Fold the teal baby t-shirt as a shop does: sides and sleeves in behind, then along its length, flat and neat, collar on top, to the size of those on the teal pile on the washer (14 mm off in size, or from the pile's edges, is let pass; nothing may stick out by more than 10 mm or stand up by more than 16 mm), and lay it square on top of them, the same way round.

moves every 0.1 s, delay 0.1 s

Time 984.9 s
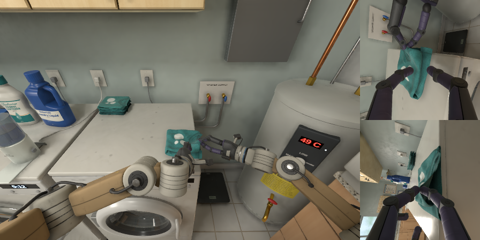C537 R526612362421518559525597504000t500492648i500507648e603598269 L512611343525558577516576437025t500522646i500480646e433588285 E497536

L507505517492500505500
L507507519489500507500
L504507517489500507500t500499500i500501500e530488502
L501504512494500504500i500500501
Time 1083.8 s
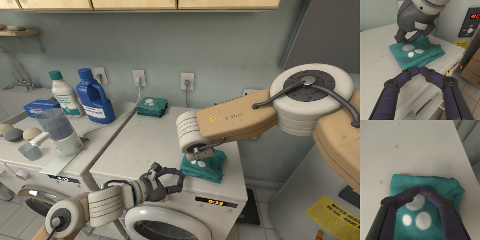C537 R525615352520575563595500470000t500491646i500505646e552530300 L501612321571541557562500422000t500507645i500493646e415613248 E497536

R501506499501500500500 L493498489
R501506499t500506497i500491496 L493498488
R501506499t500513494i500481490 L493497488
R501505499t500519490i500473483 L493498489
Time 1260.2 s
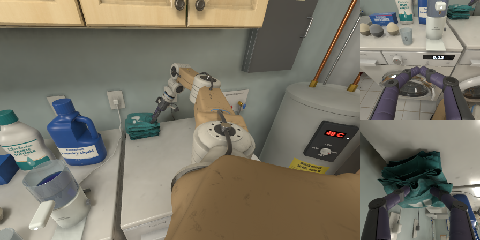C533 R466606420444583504495501400038t500472646i500527646e522545367 L422612241469541586594500535000t500507645i500493646e460613135 E425532

R500498501 Li500503499
R500498501500501501500e493498500
R500499501e493498499
R501499501e491497500 Le498501501
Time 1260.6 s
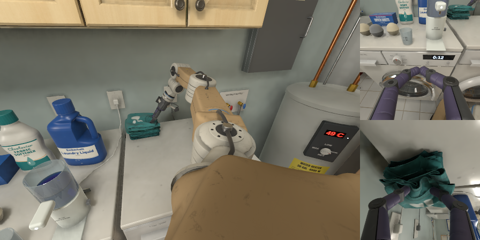C533 R465606421443582504495501400038t500472646i500527646e520545367 L422612241469541586594500535000t500507645i500493646e460613135 E425532

R501498500500500500500e492498500 Li500504499
Re496499500
hold
hold
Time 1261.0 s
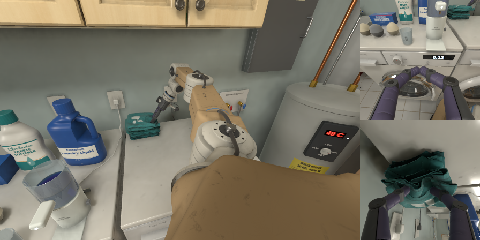C533 R465606422443582504494501400038t500472646i500527646e518544367 L422612241469541586594500535000t500507645i500493646e460613135 E425532

hold
hold
hold
R501499497
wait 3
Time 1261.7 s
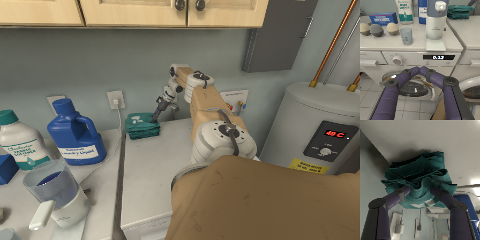C533 R465606422443582504494501400038t500472646i500527646e519544367 L422612241469541586594500535000t500507645i500493646e460613135 E425532

R501495497501500500500
R501492496502500500500
R502490496503500500500
R502490496503500501500
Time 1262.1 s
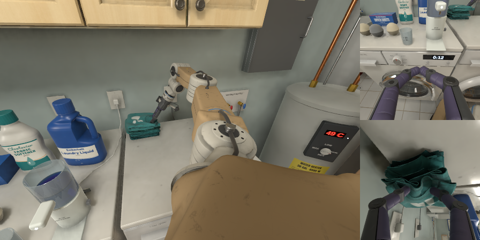C533 R466604422444582505494502400038t500472646i500527646e524544367 L422612241469541586594500535000t500507645i500493646e460613135 E425532

R502490496503500501500
R502490497503500501500
R501490497503500501500
R501491497503500501500
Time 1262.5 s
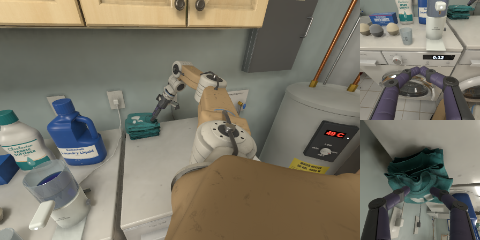C533 R466601421443582509494507400038t500472646i500527646e530545367 L422612241469541586594500535000t500507645i500493646e460613135 E425532

R501491496
R502491497502500501500
hold
R501496498501500500500
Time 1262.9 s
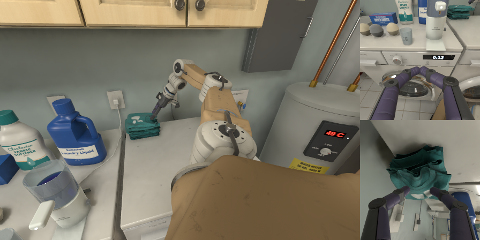C533 R466598421442581512494510401038t500472646i500527646e533545366 L422612241469541586594500535000t500507645i500493646e460613135 E425532

R501498498
hold
R501498499501499500500
R499497499504495497500
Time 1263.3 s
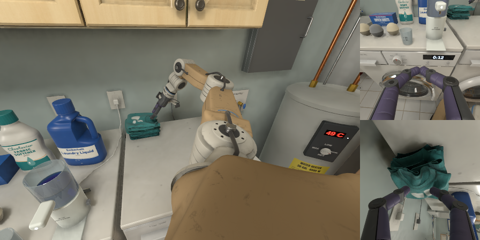C533 R466598421442581512494510401038t500472646i500527646e533545366 L422612241469541586594500535000t500507645i500493646e460613135 E425532

R497495499507490493500i500501500
R495495500509487491500
R496495500509487491500
R496495500509487491500
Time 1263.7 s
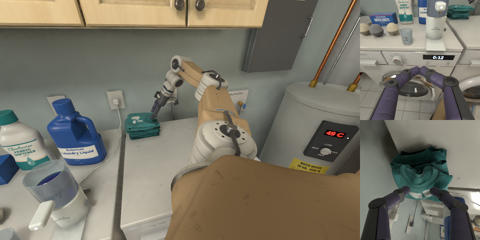C533 R465597421447584512507519402039t500472646i500528646e528543367 L422612241469541586594500535000t500507645i500493646e460613135 E425532

R496495499510487491500
R496495499510487491500
R497495500510487491500t500499500
R496495500509487491500
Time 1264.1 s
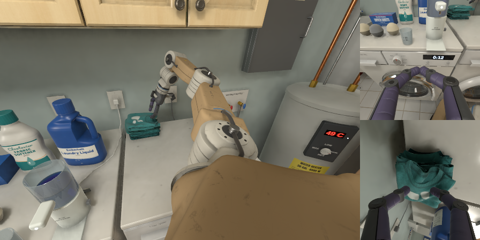C533 R464596422457589515531530410039t500472646i500528646e519540367 L422612241469541586594500535000t500507645i500493646e460613135 E425532

R496496500509487492500
R496496500510487492500
R497496500510487491500
R497496499509488491500
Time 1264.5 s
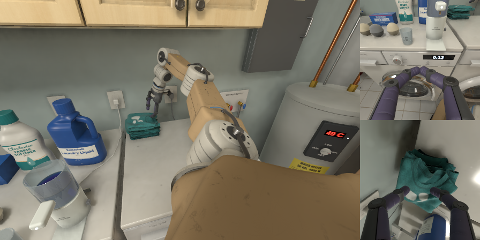C533 R462595422464591519549536420040t500471646i500528646e516538367 L422612241469541586594500535000t500507645i500493646e460613135 E425532

R496496499509487491500i500501500
R496497499510487492500
R497497500510487492500
R497497500509488492500
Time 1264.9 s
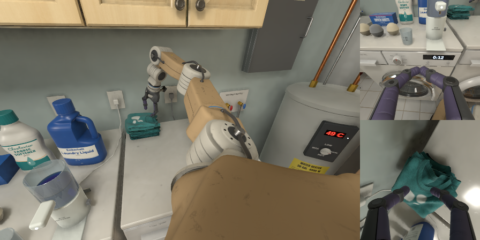C533 R461594423471593525567538436040t500471646i500528646e514537367 L422612241469541586594500535000t500507645i500493646e460613135 E425532

R496497499509487491500t500499500
R496498499510487491500
R497498499510487491500
R497497499509487492500e499495499
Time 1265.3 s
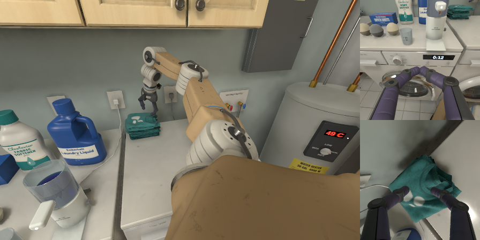C533 R459594424479592534584535458041t500471646i500529646e512536367 L422612241469541586594500535000t500507645i500493646e460613135 E425532

R497497499509487492500
R497497500509487492500
R497498500509487491500
R497498500509487492500
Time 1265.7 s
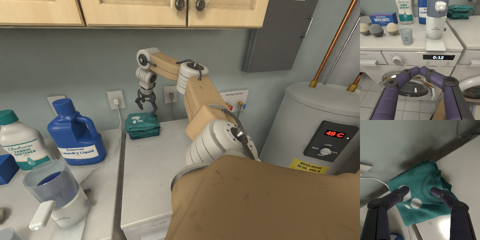C533 R457593425483589541594528478042t500470646i500529646e512535366 L422612241469541586594500535000t500507645i500493646e460613135 E425532

R497498499510487492500i500501500
R497498499510488492500
R497498499510488491500
R497498500509487491500
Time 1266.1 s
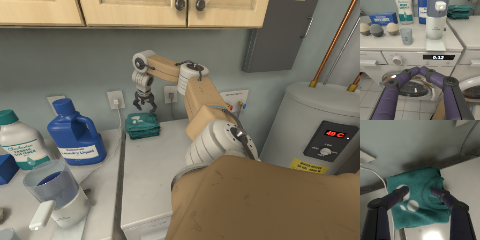C533 R456593425485586549598519497042t500470646i500529646e513536366 L422612241469541586594500535000t500507645i500493646e460613135 E425532

R497498500509487492500t500499500
R497498500509487492500 Li500503498
R498499499509488492500
R499498499506492495500
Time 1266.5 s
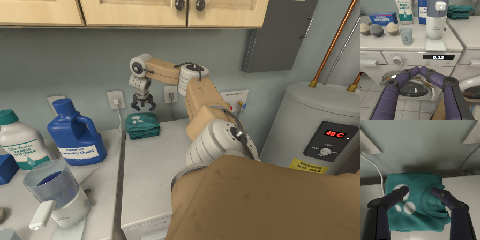C533 R454593426486581557598506517043t500470646i500529646e513536367 L422612241469541586594500535000t500507645i500493646e460613135 E425532

R500498499 Li500503499
hold
hold
hold
hold
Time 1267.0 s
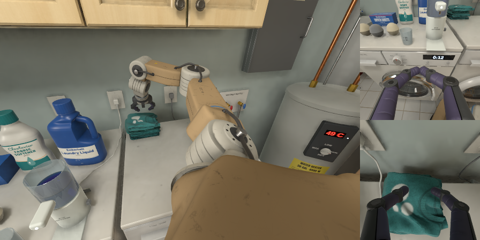C533 R454593426485578560597500524043t500470646i500529646e514537367 L422612241469541586594500535000t500507645i500493646e460613135 E425532

R501498499
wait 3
R496498497500500499500t500502500i500497500
R490498495t500506499i500491498
R487498494500500499500t500503500i500496500
R487498494t500507499i500490498
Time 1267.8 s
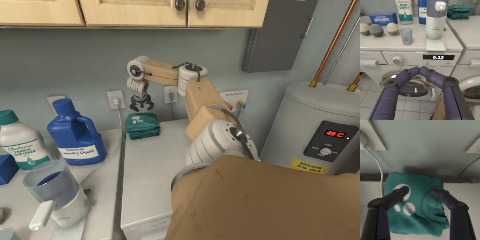C533 R451593425486579560597499524035t500473646i500524646e510536366 L422612241469541586594500535000t500507645i500493646e460613135 E425532

R489499495499500499500t500502500i500498500
R488499494t500506499i500492499
R488499494500500499500t500499501i500504502
R488499494500500499500i500502501
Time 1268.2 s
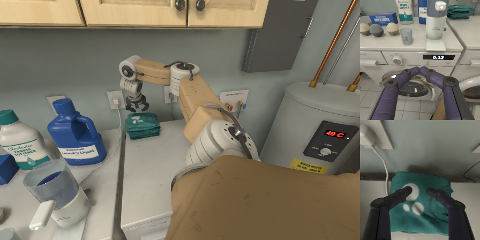C533 R446594424487579559597498524024t500478645i500518645e504535365 L422612241469541586594500535000t500507645i500493646e460613135 E425532

R488499494t500499501i500504501 Li500504498
R488499494500499499500i500499500
R488500495t500504499i500494499
R489502495499500499500t500503500i500498500 Li500504499
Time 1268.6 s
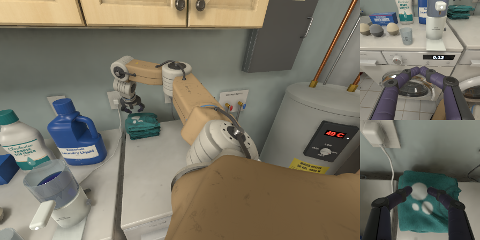C533 R441594422488580559597497524028t500477646i500522646e499534364 L422612241469541586594500535000t500507645i500493646e460613135 E425532

R488503494499500499500t500505499i500494499
R488503494500500499500t500502501i500500501
R488504494500500499500t500504499i500494499
R488505494500500499500t500499500i500501500
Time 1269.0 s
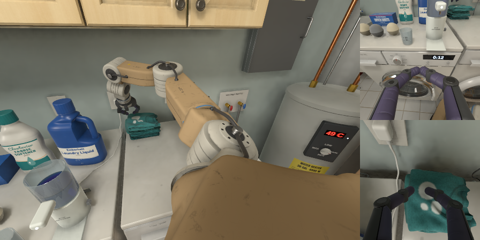C533 R436596421489581558597496525019t500482646i500517646e493534362 L423612241469541586594500535000t500507645i500493646e460613135 E425532

R488505494500500499500t500504499i500495499
R489505495500500499500t500500501i500502501
R494502496
hold
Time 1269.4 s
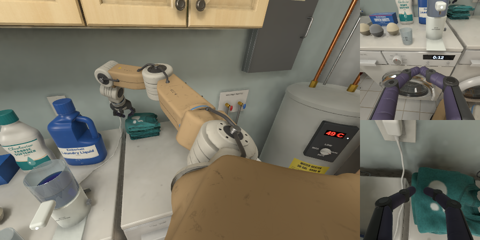C533 R430599419490581558597494524014t500484645i500514646e486535359 L423612241469541586594500535000t500507645i500493646e460613135 E425532

hold
hold
R500501499500500499500
R500505499
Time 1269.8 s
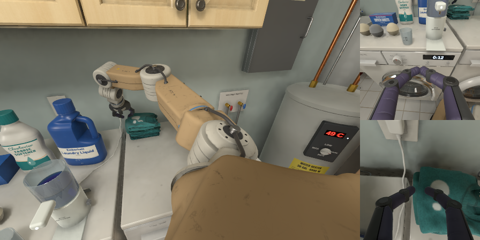C533 R430599419490581558597494524017t500483646i500517647e485535358 L423612241469541586594500535000t500507645i500493646e460613135 E425532

R501506498500500499500
R502506498501500499500
R502506498501500498500
R501506499
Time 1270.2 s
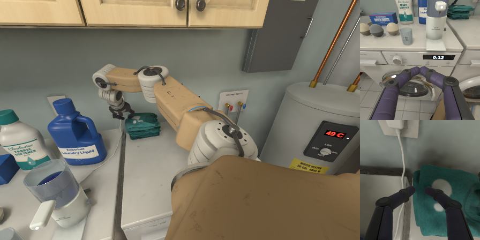C533 R430603419492581558597492524017t500483646i500517647e484537358 L423612241469541586594500535000t500507645i500493646e460613135 E425532

R501506499500500499500
R501506498500500499500 Li500503498
R501503498
hold
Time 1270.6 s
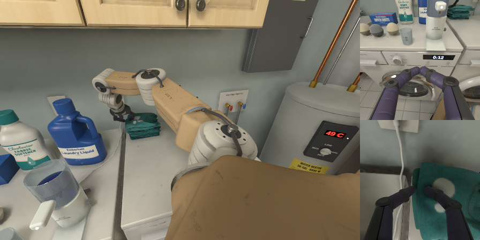C533 R430606419494581558596490524017t500483646i500517647e482539357 L423612241469541586594500535000t500507645i500493646e460613135 E425532

hold
hold
R502499498501500500500
R502500498
R502500499
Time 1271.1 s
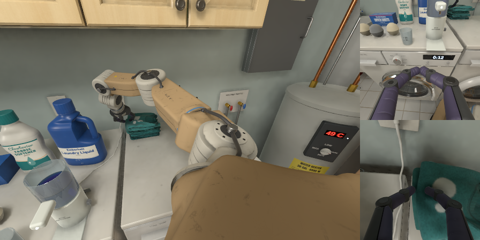C533 R430606419494581559596490524017t500483646i500517647e483539357 L423612241469541586594500535000t500507645i500493646e460613135 E425532

R502500499
R501500498
R501500498
hold
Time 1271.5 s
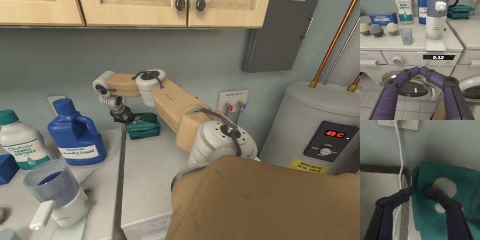C533 R430607419494581559596489524017t500483646i500517647e483539358 L423612241469541586594500535000t500507645i500493646e460613135 E425532

R502500499
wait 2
R501498498
hold
Rt500506500i500495500
hold
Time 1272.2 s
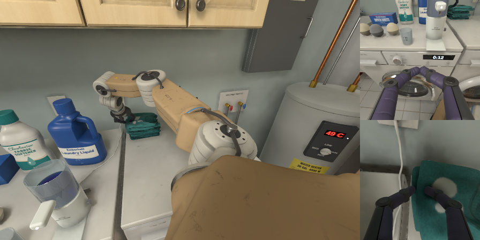C533 R430608419494581559596489524017t500483646i500517646e483539358 L423612241469541586594500535000t500507645i500493646e460613135 E425532

Rt500506500i500495500
Rt500506500i500495500
Rt500506500i500494500
Rt500506500i500494500
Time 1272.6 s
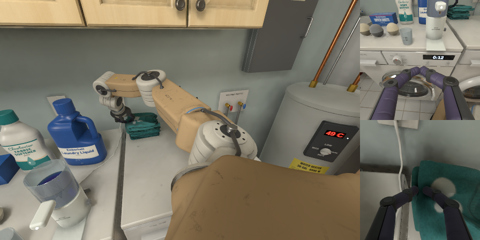C533 R430608419494581559596489524006t500490647i500513647e483539358 L423612241469541586594500535000t500507645i500493646e460613135 E425532

Rt500506499i500493499
Rt500506499i500492499
Rt500503498i500495498
Rt500510496i500486494
Rt500516492i500478489
Rt500519490i500473485
Ri500473486
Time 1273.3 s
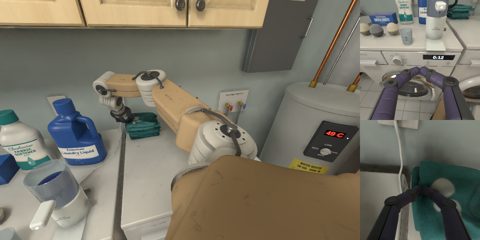C533 R430607419494581559596489524000t500495647i500510648e483539358 L423612241469541586594500535000t500507645i500493646e460613136 E425532

R502498499 Li500504499
hold
R503498499
R503498499t500514492i500477487
R503498499
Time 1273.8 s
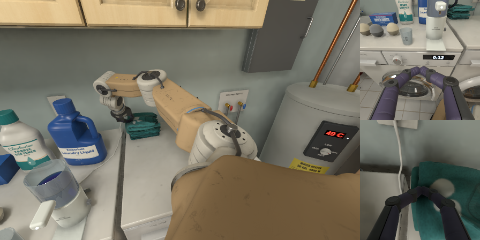C533 R431607419494581559596489524000t500498645i500507647e483539358 L423612241469541586594500535000t500507645i500493646e460613135 E425532

R503498499
hold
hold
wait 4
R501495499
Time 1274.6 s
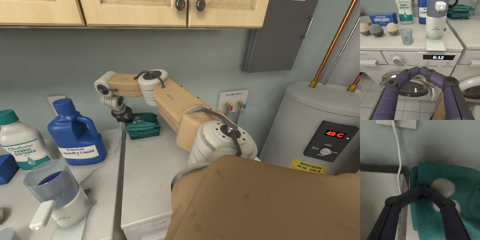C533 R431607419494581559596490524000t500498646i500508647e484539358 L423612241469541586594500535000t500507645i500493646e460613135 E425532

R501493499
R501492498
R501492498
R501492498
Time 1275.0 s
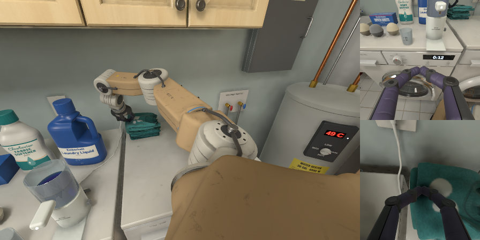C533 R431605419494581559596489524000t500498646i500508647e484538358 L423612241469541586594500535000t500507645i500493646e460613135 E425532

R501492499
R501492499t500515492
R501493499501499499500t500511494i500480489
R502493499501498499500t500503498i500489495
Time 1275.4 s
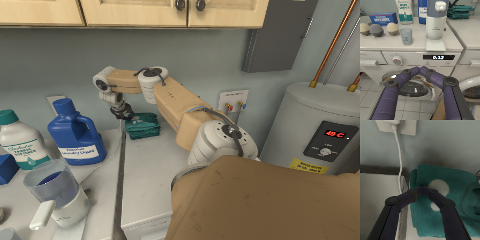C533 R431603419494580559596489525000t500498646i500508647e484537358 L423612241469541586594500535000t500507645i500493646e460613135 E425532

R502494500501498498500t500489500i500504499
R502495500501498498500t500495500i500500499
R501495500t500488501i500510500
R502495500501498499500t500496500i500504500
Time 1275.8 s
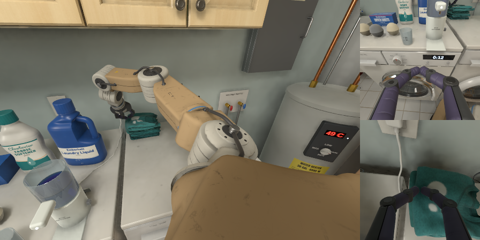C533 R432601419494580560595487527002t500490646i500509646e484536358 L423612241469541586594500535000t500507645i500493646e460613135 E425532

R502495500501498498500t500490500i500511500
R502496500501498498500t500497500i500503500
R501496500501498499500t500491500i500509500
R502496500501498499500t500497500i500504500
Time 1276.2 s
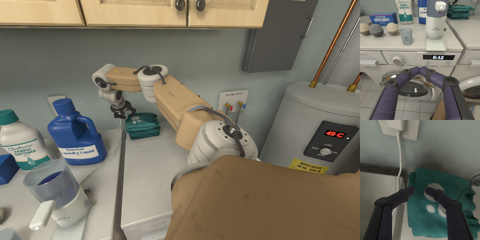C533 R432600420494579560594484530022t500480646i500518647e485536358 L423612241469541586594500535000t500507645i500493646e460613135 E425532

R502496500501498498500t500492500i500509500
R502496500t500497500i500504500
R501496500501498499500t500492500i500508500
R502496500501498499500t500497500i500503500
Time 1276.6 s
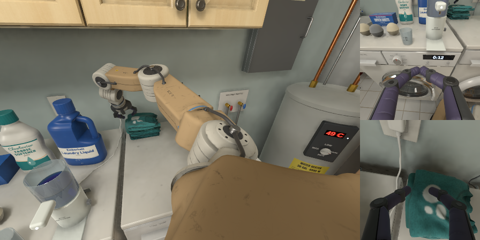C533 R432599421494579561593482532036t500473646i500526647e485535358 L423612241469541586594500535000t500507645i500493646e460613135 E425532

R502496500501498498500t500493500i500508500
R502497500501498498500t500497500i500504500
R502497500501498498500t500493500i500508500
Rt500497500i500503500
